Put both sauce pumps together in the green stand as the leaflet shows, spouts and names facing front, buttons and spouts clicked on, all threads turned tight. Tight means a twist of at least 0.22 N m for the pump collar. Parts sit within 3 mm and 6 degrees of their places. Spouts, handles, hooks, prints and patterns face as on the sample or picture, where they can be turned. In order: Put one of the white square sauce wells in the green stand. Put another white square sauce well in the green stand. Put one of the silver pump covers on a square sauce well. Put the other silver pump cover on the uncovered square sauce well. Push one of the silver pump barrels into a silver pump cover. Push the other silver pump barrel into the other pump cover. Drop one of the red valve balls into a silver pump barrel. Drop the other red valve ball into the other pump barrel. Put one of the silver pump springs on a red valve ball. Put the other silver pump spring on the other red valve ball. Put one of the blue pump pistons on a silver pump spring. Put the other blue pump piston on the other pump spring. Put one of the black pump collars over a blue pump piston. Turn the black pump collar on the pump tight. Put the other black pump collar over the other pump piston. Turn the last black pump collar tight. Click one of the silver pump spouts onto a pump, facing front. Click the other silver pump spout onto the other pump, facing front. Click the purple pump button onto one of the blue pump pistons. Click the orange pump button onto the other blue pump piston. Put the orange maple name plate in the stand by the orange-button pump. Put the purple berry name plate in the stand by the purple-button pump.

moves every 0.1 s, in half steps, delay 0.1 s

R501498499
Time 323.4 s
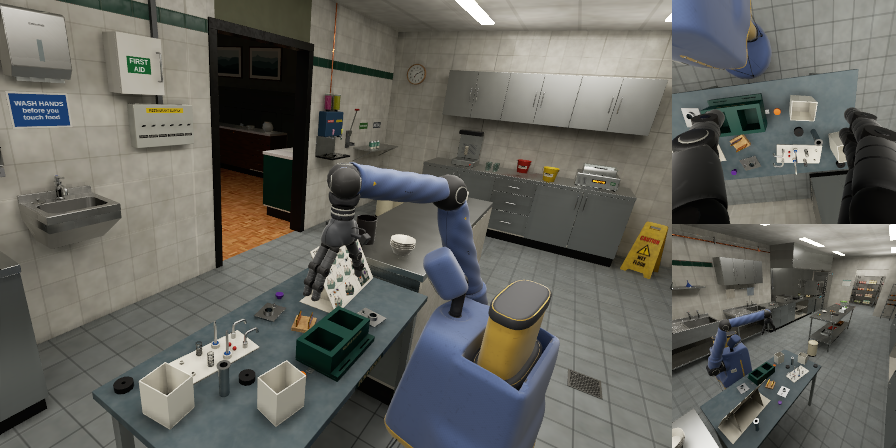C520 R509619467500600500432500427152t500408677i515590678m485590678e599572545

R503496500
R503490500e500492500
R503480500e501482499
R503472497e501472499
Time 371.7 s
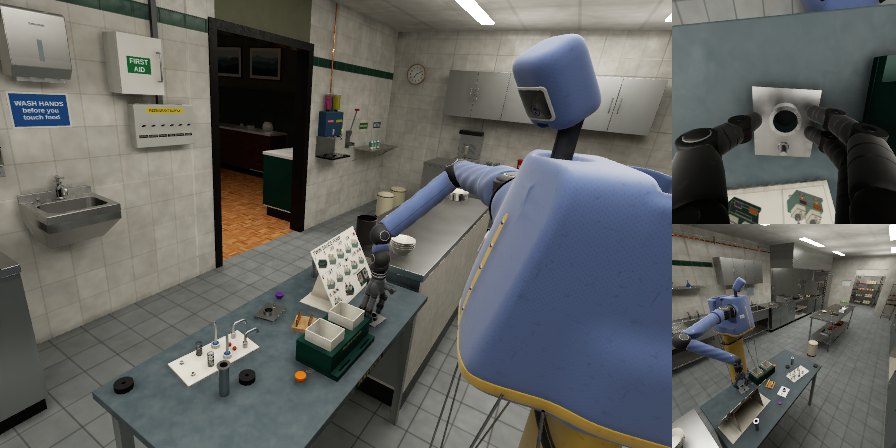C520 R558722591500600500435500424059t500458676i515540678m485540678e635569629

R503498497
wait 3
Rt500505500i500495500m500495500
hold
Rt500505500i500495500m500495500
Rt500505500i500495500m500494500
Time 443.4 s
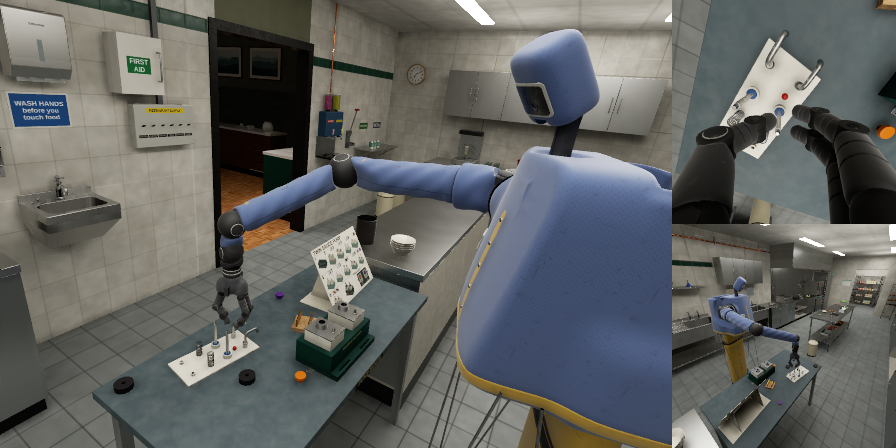C520 R424695524500600499599500483019t500479677i515520678m485520678e514564569

R504488498501556499500
R503500500501568499500
R501502501500572500500
R503500500501572501500e497510497
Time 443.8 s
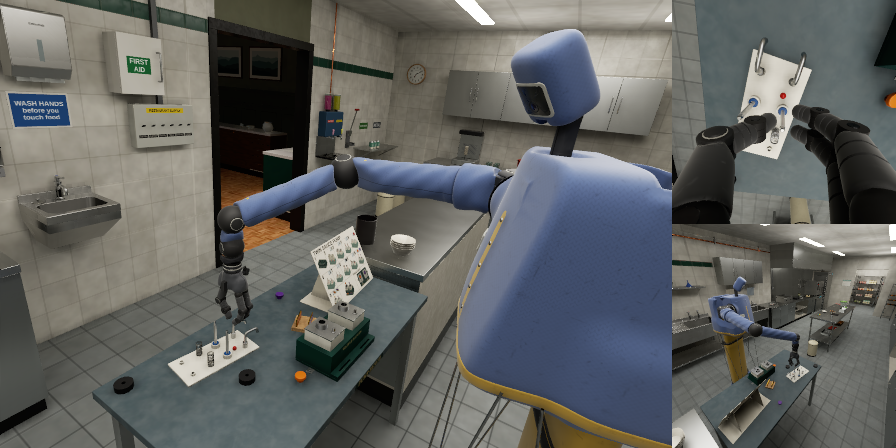C520 R425692524500600500586499450019t500479677i515520678m485520678e515567571

R504500498501572501500e493496493
R501498499500572500500
R503500500500572500500e501520499
R504502501500572500500e494506495
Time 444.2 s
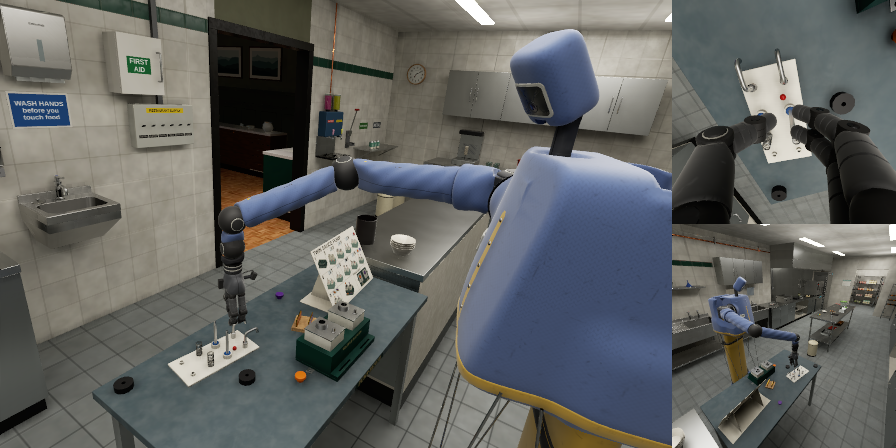C520 R425692525500600500549500413019t500479677i515520678m485520678e516568572

R503500500500574500500
R503500500500574500500e500510497
R503502500500574500500e495502493
R503500500500572500500
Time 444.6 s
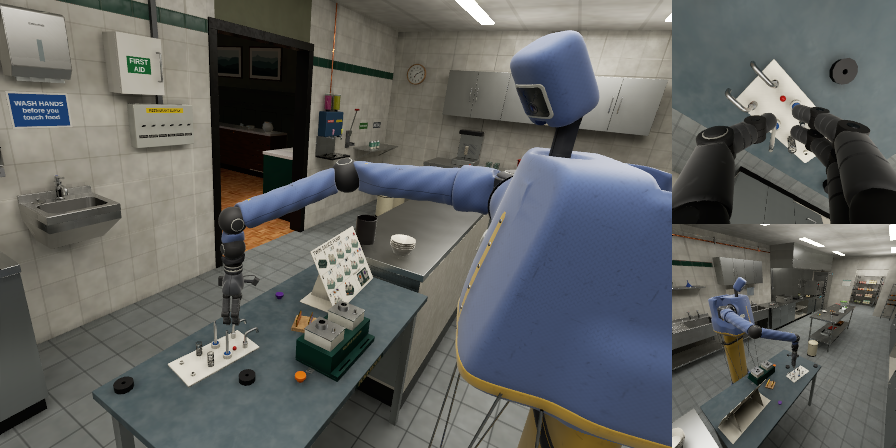C520 R425693525500600500497500400019t500479677i515520678m485520678e516569572

R504500498500572500500e496514496
R503500500500572500500e493500493
R501498501500574500500
R503498500500572500500e500518497
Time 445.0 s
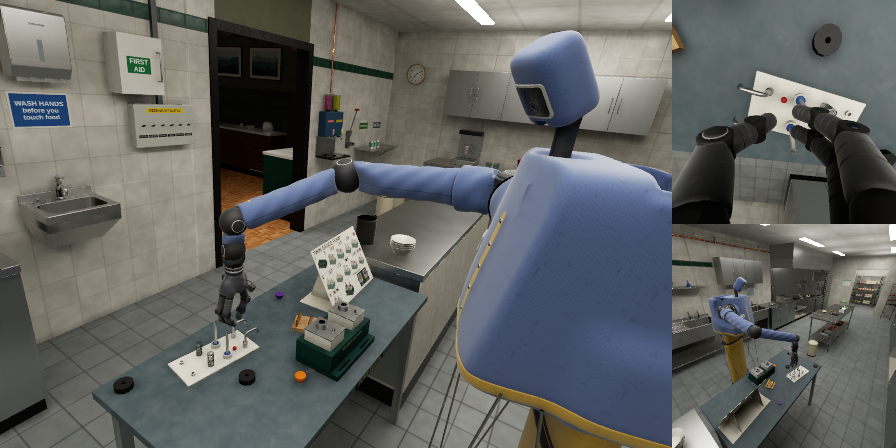C520 R426694526500600500447500415019t500479677i515520678m485520678e516569572

R506504500500572500500e498512496
R501500499500574500500e495500493
R501500499500572500500
R503500500500572500500e494508495
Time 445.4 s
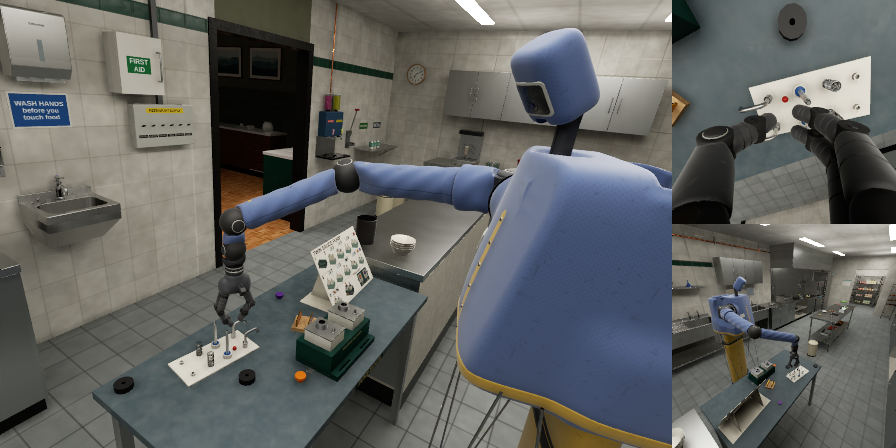C520 R426695526500600500411500454019t500479677i515520678m485520678e517570572

R504502501500572500500e493500493
R503500500500574500500
R503500500500572500500
R503502500500568500500
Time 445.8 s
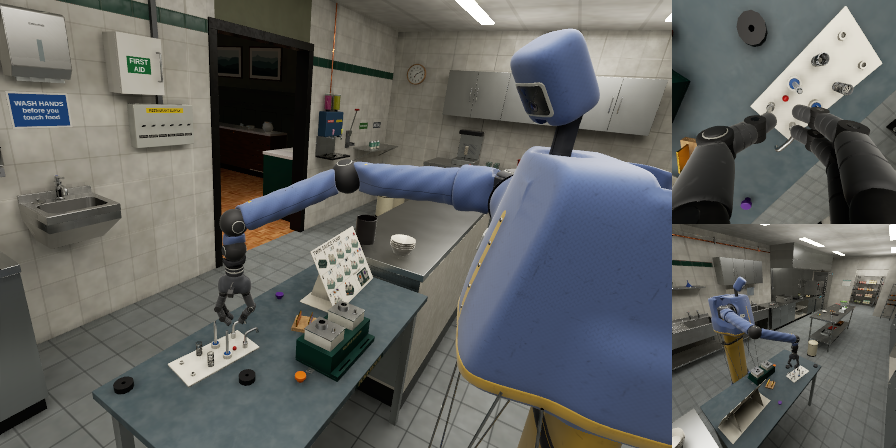C520 R426695527500600499400500506019t500479677i515520678m485520678e517571573

R503500497500562500500e498522496
R503498497501548501500
R503498497501532501500
R503498497500516500500
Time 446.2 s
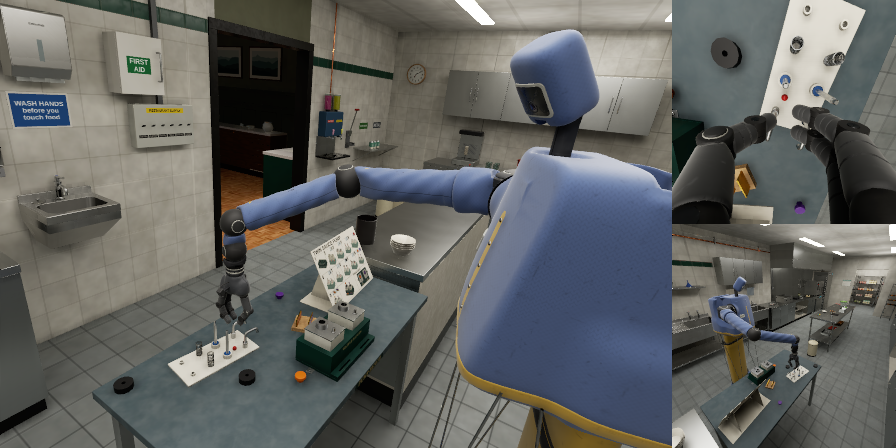C520 R426696527500600500412500548019t500479677i515520678m485520678e518575574

hold
hold
R501516499501500499500
R501538499
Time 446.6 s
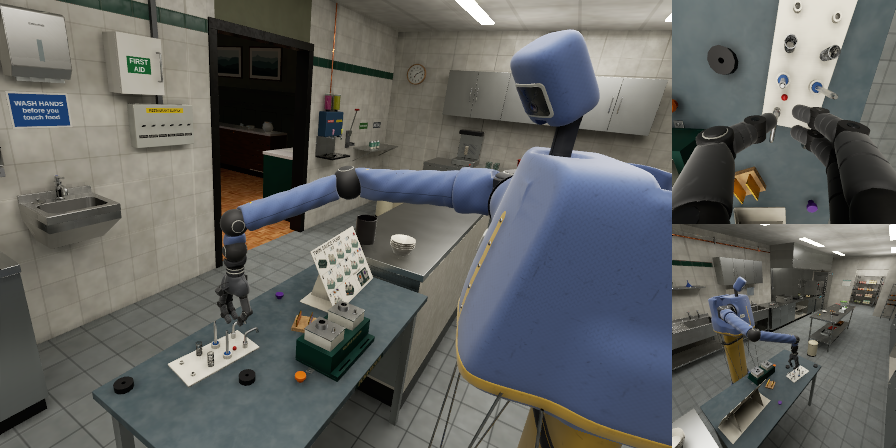C520 R426696527500600499416500554019t500479677i515520678m485520678e518576574

R503556497
R501560499
R504564498e496538480
R501562499e493534478
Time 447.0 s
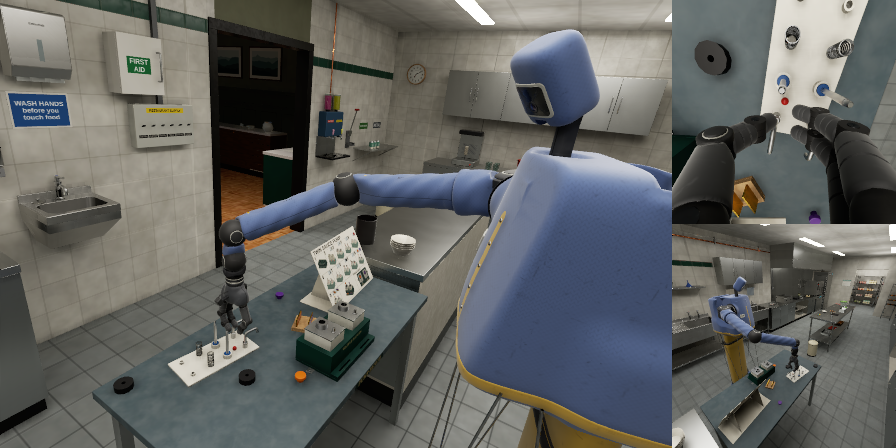C520 R426707527501600500416501554019t500479677i515520678m485520678e517583571

R503560497
R501556496
R501540499
R501528499
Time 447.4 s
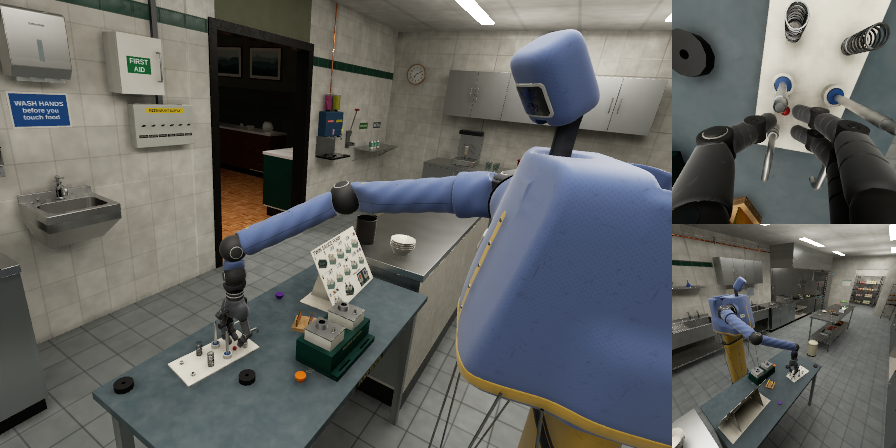C520 R426721527501600500416501554019t500479677i515520678m485520678e517591566

R501510499
hold
hold
hold
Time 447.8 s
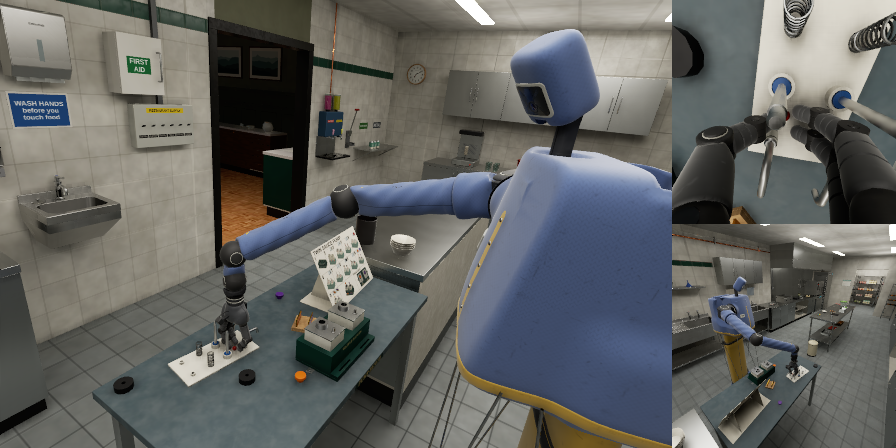C520 R426724527501600500416501554018t500479676i515520678m485520678e517592566

R503488497
R503474500
R501460499
R501454499
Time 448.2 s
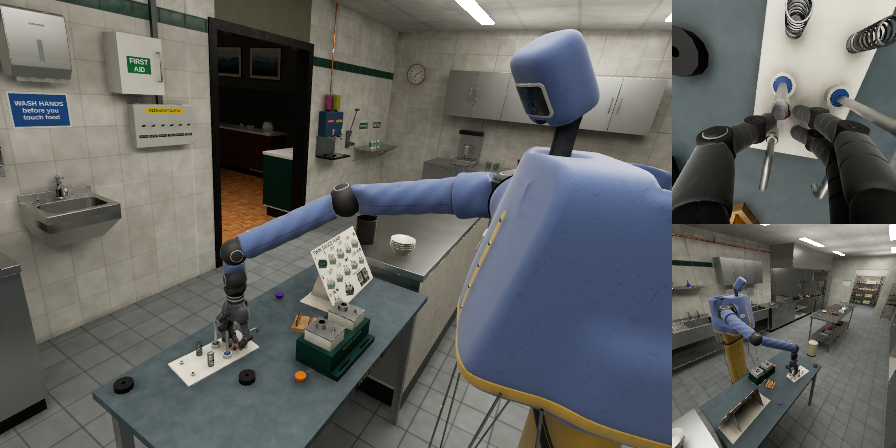C520 R426721527501600500416500554018t500479677i515520678m485520678e517591567

R501458496
R501472496500500500500
R501486496e494490495
Re497498494
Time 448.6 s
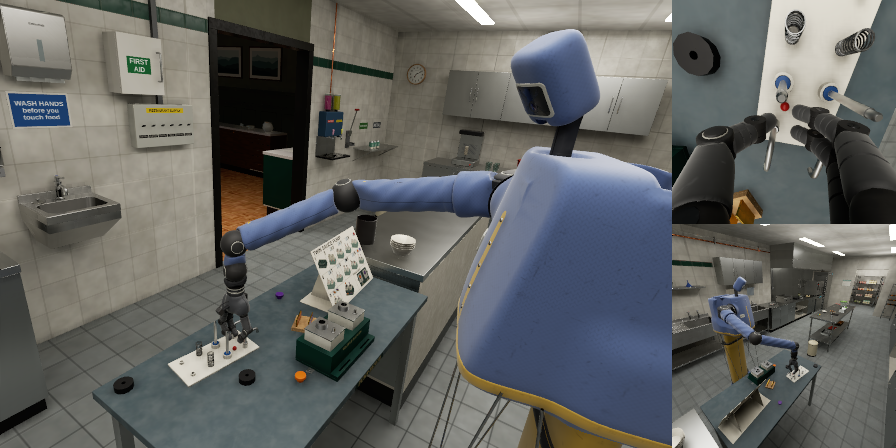C520 R426714527500600500416500554019t500479677i515520678m485520678e518587569

hold
hold
R500510497
R501526496
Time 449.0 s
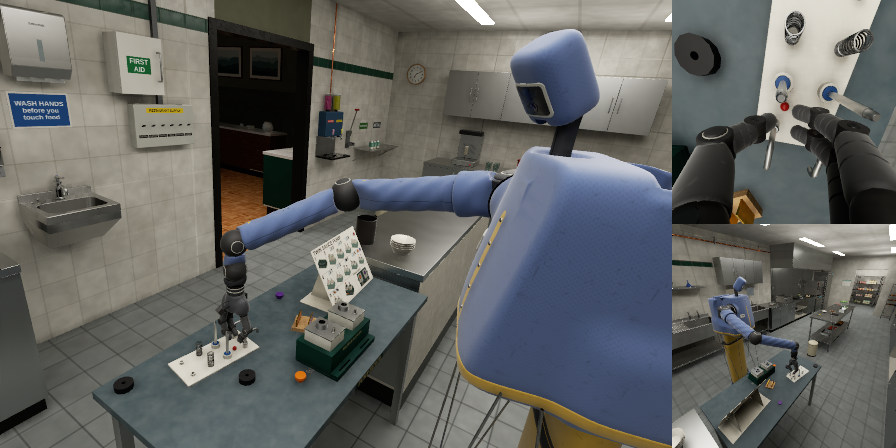C520 R426714527500600500416500554019t500479677i515520678m485520678e518586569

R501538496
R501536499
R503528497
R501518499500500503500e497510492
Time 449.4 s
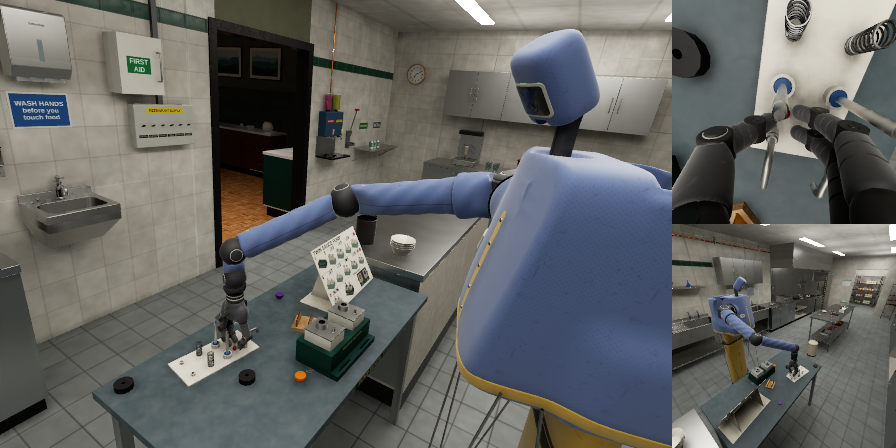C520 R426722527501600500416501554019t500479677i515520678m485520678e517591567

R501508499
hold
hold
hold
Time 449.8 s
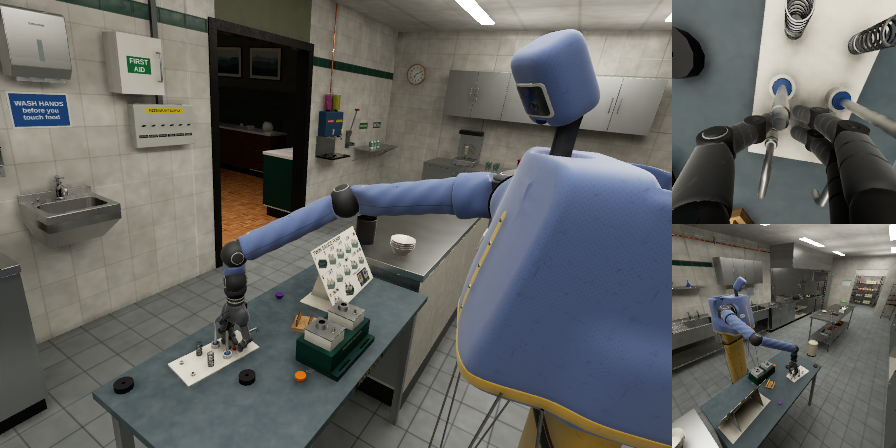C520 R426724527500600500416500554018t500479676i515520678m485520678e517592566

R501478499
R501456499
R501446499
R504452496
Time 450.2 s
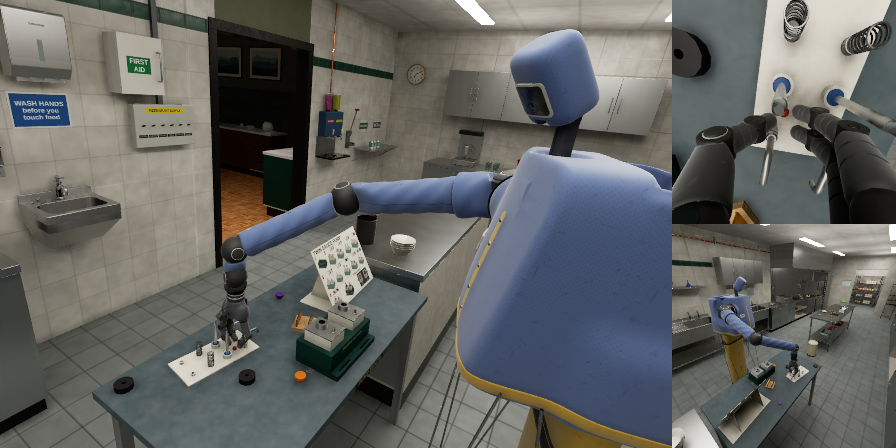C520 R426719527499600500416500554019t500479677i515520678m485520678e517589568

R503470494
hold
hold
hold
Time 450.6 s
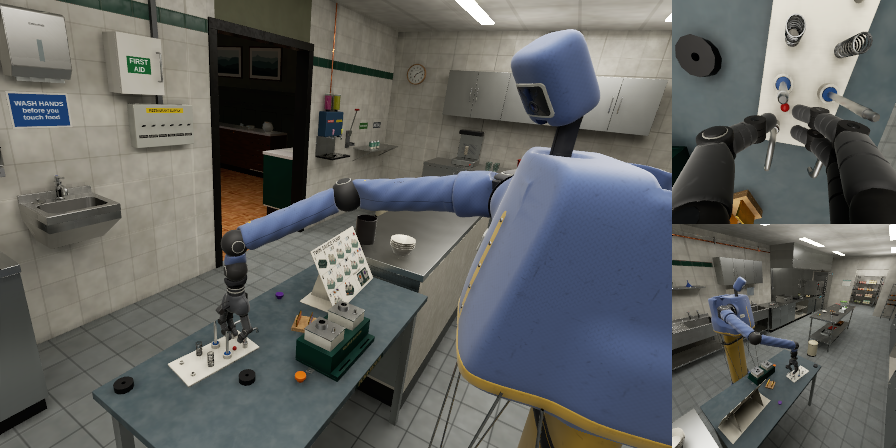C520 R426714527499600500416500554019t500479677i515520678m485520678e518586570

R501512499
R501526499
R503536497
R503536497e493524481
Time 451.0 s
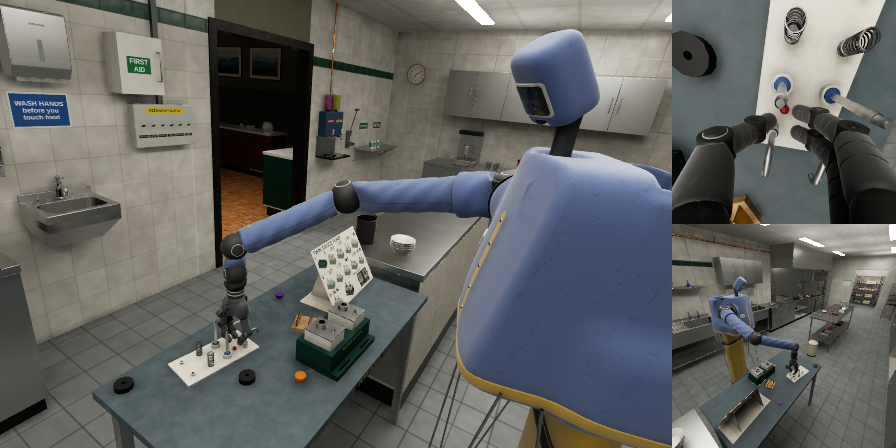C520 R426718527500600500416500554019t500479677i515520678m485520678e518588569

R501530499e490518481
R500518497
R501508499
hold
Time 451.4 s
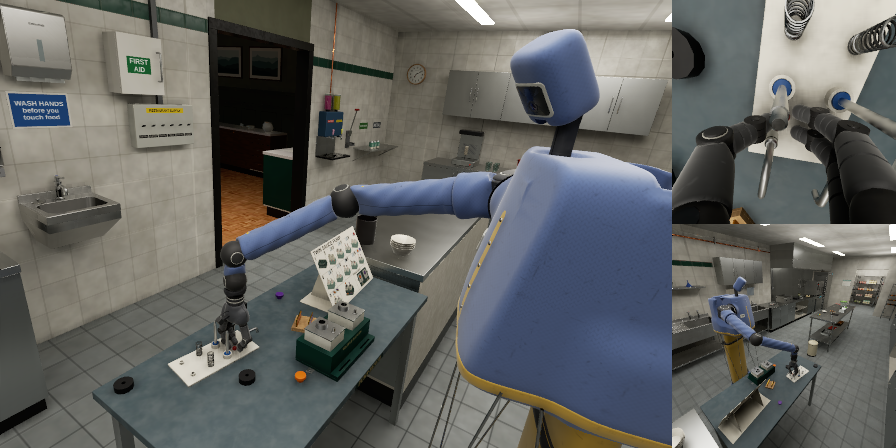C520 R426724527500600500416500554018t500479676i515520678m485520678e517591566

hold
hold
R501488499
R501474499
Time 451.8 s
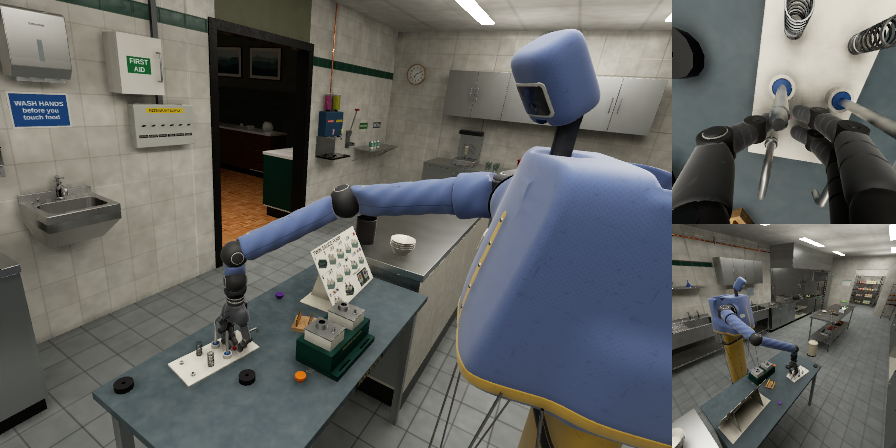C520 R426724527500600500416500554019t500479677i515520678m485520678e517592566

R501460499
R501454499
R503460497
R503472494
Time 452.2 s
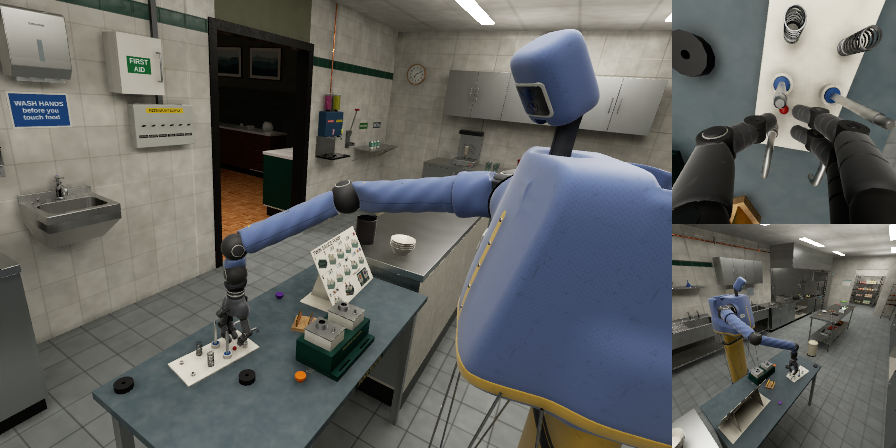C520 R426716527499600500416499554019t500479677i515520678m485520678e518588569

R504484496
hold
hold
hold
R501512499
